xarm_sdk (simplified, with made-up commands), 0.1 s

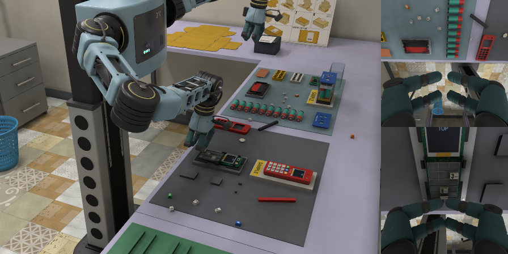R 319 -99 833, -12 0 -99, -1 -100 0, 2, tips 19 -9 109, 19 9 110, -19 7 108, -19 -7 108. L 350 338 1050, -12 0 -99, 0 -100 0, 7, tips 19 12 109, 19 -12 109, -19 -12 109, -19 12 109. Base. Camera 713 -1099 1492, -34 81 -48, 92 39 0
right.set_servo_cartesian([319.1, -98.9, 833.0, 180.0, 6.9, -0.4])
right.set_gripper_position(19)
right.move_thumb(18.6, -9.4, 109.0)
right.move_index(18.6, 9.3, 109.7)
right.move_middle(-18.6, 7.1, 108.1)
right.move_ring(-18.6, -6.7, 108.2)
left.set_servo_cartesian([349.6, 338.2, 1049.6, 179.9, 6.8, 0.0])
left.set_gripper_position(56)
left.move_thumb(18.6, 11.9, 108.9)
left.move_index(18.6, -11.6, 108.7)
left.move_middle(-18.6, -11.7, 108.7)
left.move_ring(-18.6, 11.8, 109.0)
base.move(0.0, 0.0, 0.0)

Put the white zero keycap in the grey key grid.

right.set_servo_cartesian([319.5, -99.5, 830.7, 180.0, 6.9, 0.0])
right.set_gripper_position(0)
right.move_thumb(18.6, -7.7, 107.7)
right.move_index(18.6, 5.4, 107.4)
right.move_middle(-18.6, 5.9, 107.2)
right.move_ring(-18.6, -5.4, 107.4)
left.set_servo_cartesian([349.7, 338.2, 1049.6, 179.9, 6.8, 0.0])
left.set_gripper_position(55)
left.move_thumb(18.6, 12.4, 108.9)
left.move_index(18.6, -11.7, 108.8)
left.move_middle(-18.6, -11.7, 108.9)
left.move_ring(-18.6, 12.0, 109.1)
